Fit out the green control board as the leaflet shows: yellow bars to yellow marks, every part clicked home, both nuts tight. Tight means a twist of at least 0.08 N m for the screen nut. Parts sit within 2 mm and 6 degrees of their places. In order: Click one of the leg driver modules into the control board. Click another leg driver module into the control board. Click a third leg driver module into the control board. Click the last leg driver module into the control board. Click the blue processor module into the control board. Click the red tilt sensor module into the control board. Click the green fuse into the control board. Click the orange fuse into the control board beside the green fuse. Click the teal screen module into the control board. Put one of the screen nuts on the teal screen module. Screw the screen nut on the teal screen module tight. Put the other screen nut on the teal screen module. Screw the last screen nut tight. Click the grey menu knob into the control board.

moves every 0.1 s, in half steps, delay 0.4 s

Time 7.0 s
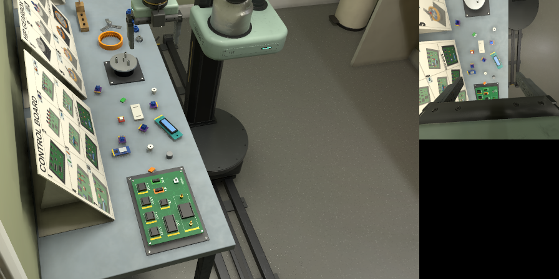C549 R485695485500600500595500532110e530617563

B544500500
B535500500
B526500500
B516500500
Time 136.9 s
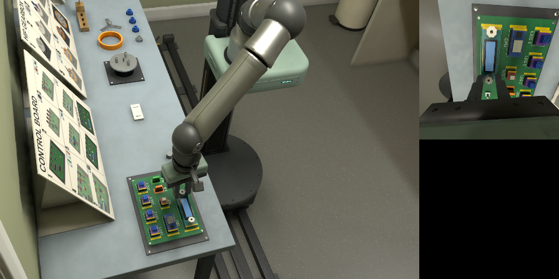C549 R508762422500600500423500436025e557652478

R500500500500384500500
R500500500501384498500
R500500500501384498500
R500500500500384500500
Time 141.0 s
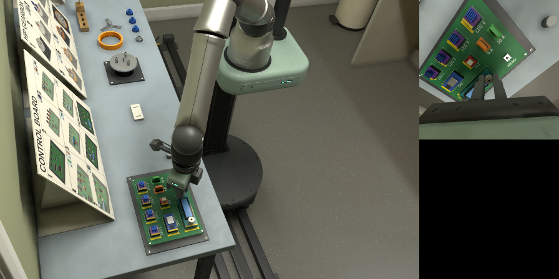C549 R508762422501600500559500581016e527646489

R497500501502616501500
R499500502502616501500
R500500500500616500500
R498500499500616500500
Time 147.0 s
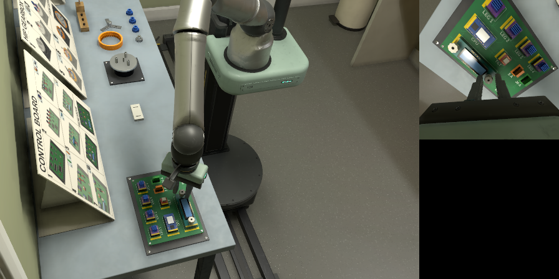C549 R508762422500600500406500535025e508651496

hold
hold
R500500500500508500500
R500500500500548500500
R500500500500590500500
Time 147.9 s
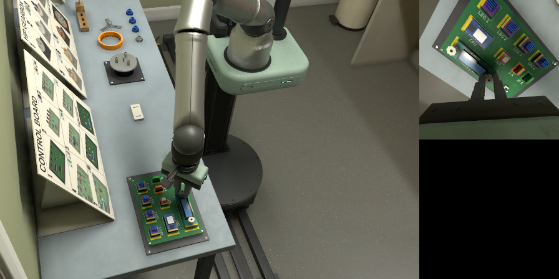C549 R508762422500600500418500558016e512650495

R500500500500610500500
R500500500500612500500
R500500500502612501500
R500500500502612501500
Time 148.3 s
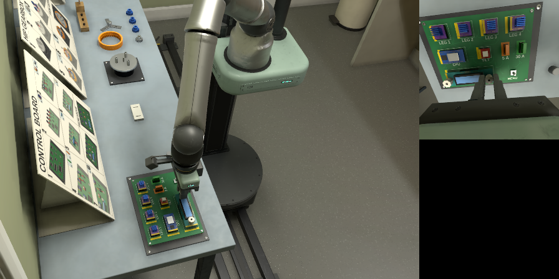C549 R508762422500600500501500600016e520647492

R498500499500612500500
R498500499500612500500
R498500499500612500500
R498500499500610500500
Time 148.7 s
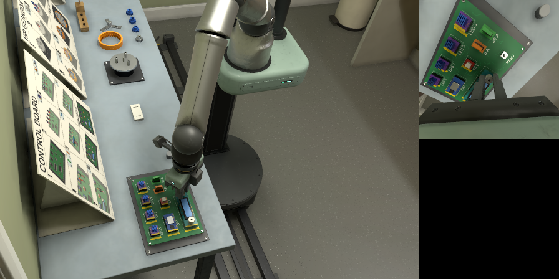C549 R508762422500600500577500564016e528646489

R498500499502610501500
R498500499502612501500
R498500499500612500500
R498500499499610502500
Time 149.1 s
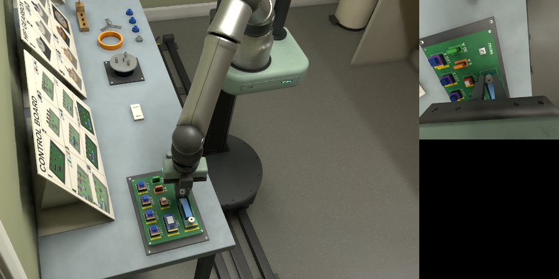C549 R508762422500600500600500494016e536645486

R498500499499610502500
R497500501500612500500
R497500501500612500500
R497500501502610501500
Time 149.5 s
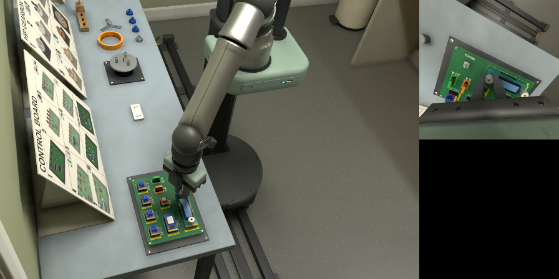C549 R508762422501600500561500421016e544647483

R497500501502610501500
R497500501502612501500
R497500501501612503500
R497500501501612503500
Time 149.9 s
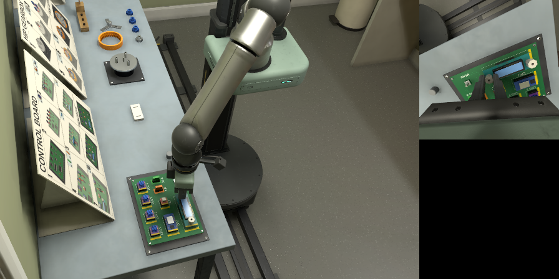C549 R508762422501600500470500405016e552649480

R497500501502612501500
R497500501500612500500
R497500501501610503500
R497500501502604501500
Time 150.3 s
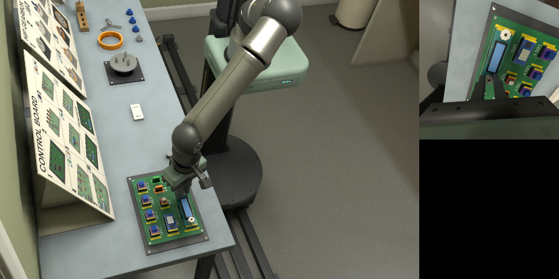C549 R508762422500600500413500451016e560653477

R498500499500566500500
hold
R499500502
hold
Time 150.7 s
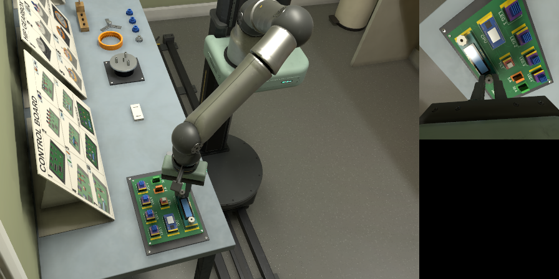C549 R508762422500600500406500533017e567658474

R499500502502500501515
hold
hold
hold
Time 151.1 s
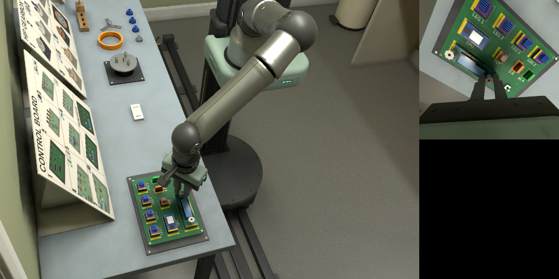C549 R508762422501600500414501550017e567659474

R502498501
R501488503
R498478508500496500500
R491478532500476500500
R485484556500456500500
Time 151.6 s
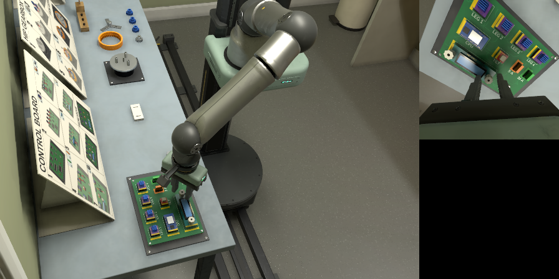C549 R508762422500600500414500550032e567659474

R481490570500440500500
R481496574500428500500
R480498576500424500500
R478500575500424500500
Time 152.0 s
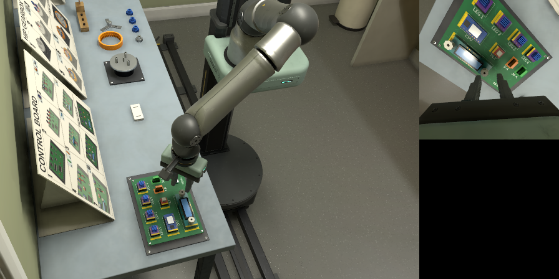C549 R506758429500600500406500534032e566652478

R481506574500426500500
R480512572500428500500
R484520560501440498500
R489526544503456499500
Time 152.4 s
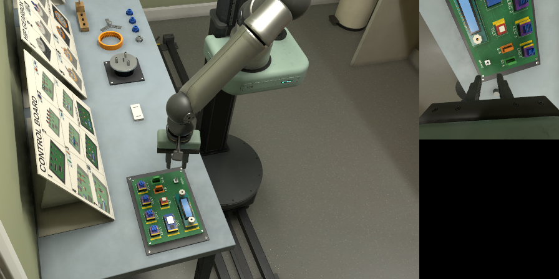C549 R502757446500600500402500478032e559641487

R492528526502476501500
R498524512500492500500
R500514504
hold
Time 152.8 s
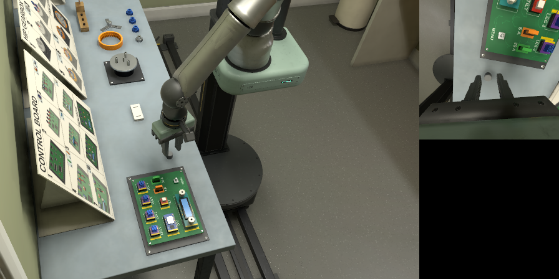C549 R498762459500600500422500438032e550636492

hold
R498510499
R498520499
R498522499
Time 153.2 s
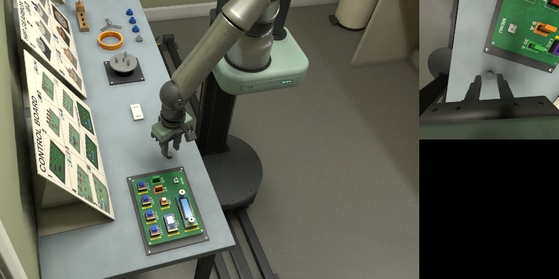C549 R498765461500600500424500435032e548637491

R500518500
R500512500
R500506500
R500502500
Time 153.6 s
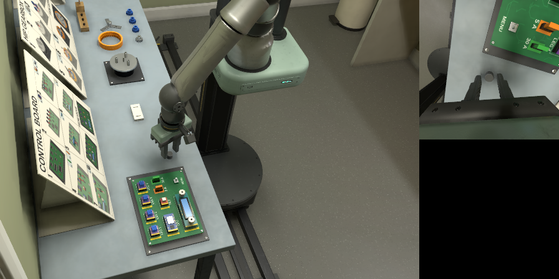C549 R498768461500600500424500435032e547639489

hold
hold
R500500500500500500468
hold
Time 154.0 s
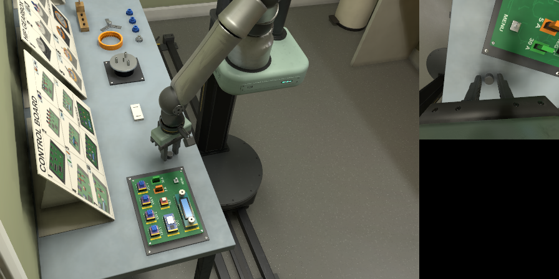C549 R498770461500600500424500435032e546640489

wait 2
R500494500
R500482500
R501462489500490500500
R507444472500476500500
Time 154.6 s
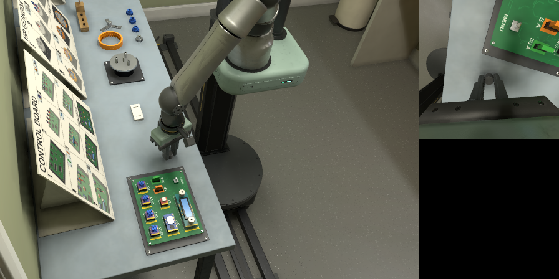C549 R498770461500600500424500435019e546640489

R514446443500466500500
R519468417500460500500
R521488411500462500500
R519502426500470500500
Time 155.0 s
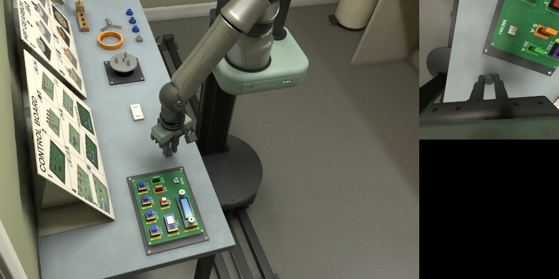C549 R499760456500600500433500426019e549636492

R514510446500480500500
R507516467500490500500
R503512486
hold
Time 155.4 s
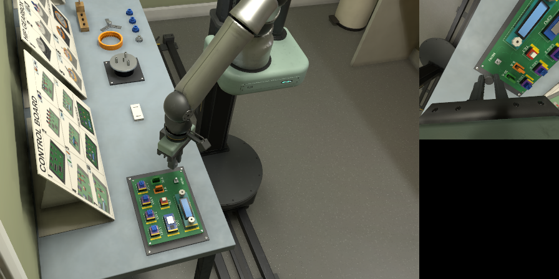C549 R503758440500600500452500412019e551640488

R500500500
hold
hold
R500506500
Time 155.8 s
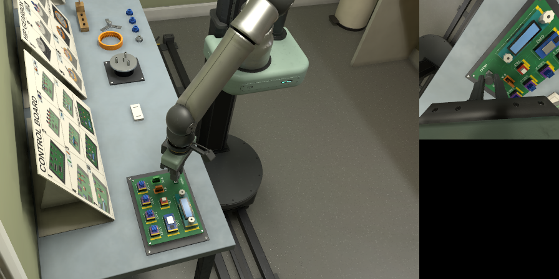C549 R504760436500600500456500410019e551643485

R500510500
R500514500
R500516500
R500516500
R500514500
R500510500
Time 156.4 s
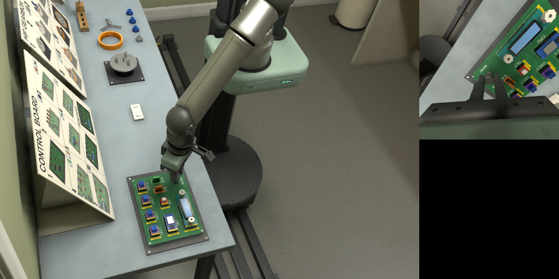C549 R504762436500600500456500410019e551644484

R500508500
hold
R500502500
hold
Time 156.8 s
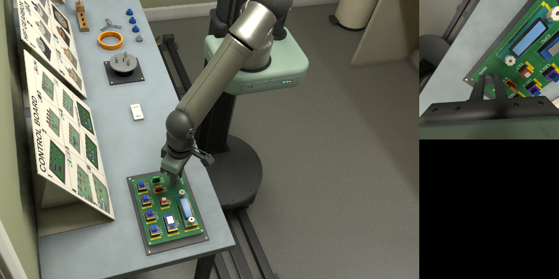C549 R504765436500600500456500410019e550645483

hold
R498502499500500500517
hold
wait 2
R500492500
